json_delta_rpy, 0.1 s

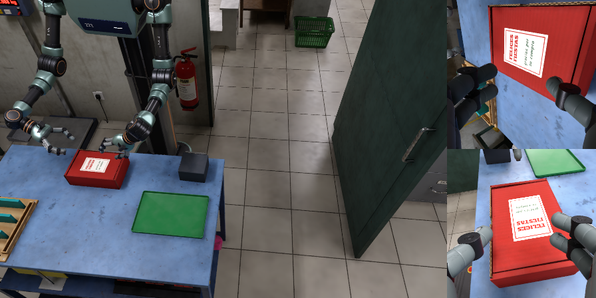R 528 -103 173, 3 88 -47, 100 -4 0, 59, tips 0 -38 145, 12 38 147, -12 37 147. L 535 107 173, 7 -71 -70, -6 69 -72, 49, tips 0 34 146, 12 -32 147, -12 -32 147. Base. Camera 1300 788 1248, -63 -15 -77, -21 98 -2

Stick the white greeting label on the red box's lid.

{"right": {"position": {"x": 1.1, "y": -9.6, "z": 7.8}}, "left": {"position": {"x": -1.5, "y": 9.3, "z": 7.8}, "grip": 0.40}}
